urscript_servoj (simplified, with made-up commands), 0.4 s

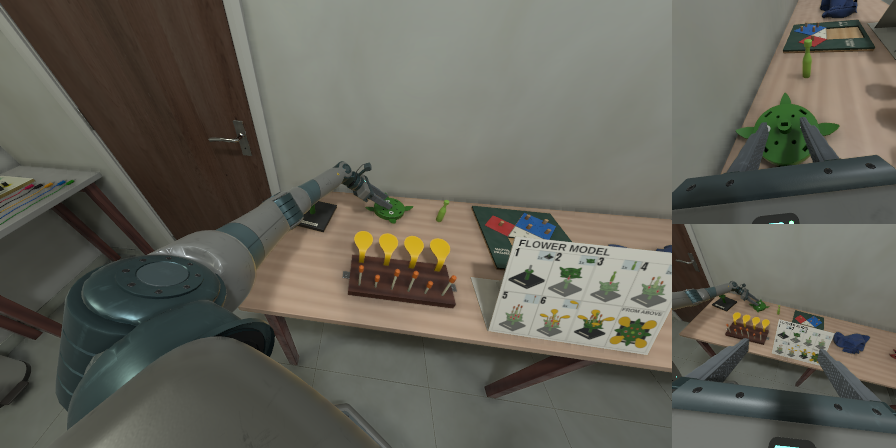R joints 30 99 36 123 -50 84 14, 352 -359 1479, 63 46 -62, 60 -80 2, 128. L joints 54 35 -39 42 -83 55 -66, 860 373 898, 57 -55 -61, -69 -72 0, 59. Torso joints 786. Base. Head 39 44. Camera 118 52 1515, 55 46 -70, 63 -77 0
right: servoj([0.5290, 1.7352, 0.6217, 2.1434, -0.8712, 1.4662, 0.2403])
right: rq_move(0)
left: servoj([0.9374, 0.6030, -0.6773, 0.7331, -1.4480, 0.9535, -1.1496])
left: rq_move(137)
set_torso([0.786])
set_base([0.000, 0.000, 0.0000])
set_head([0.6857, 0.7688])

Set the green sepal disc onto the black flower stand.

right: servoj([0.5298, 1.7351, 0.6222, 2.1437, -0.8704, 1.4668, 0.2410])
left: servoj([0.9675, 0.5446, -0.6766, 0.6247, -1.4448, 0.9435, -1.2097])
set_base([0.000, 0.000, 0.0001])
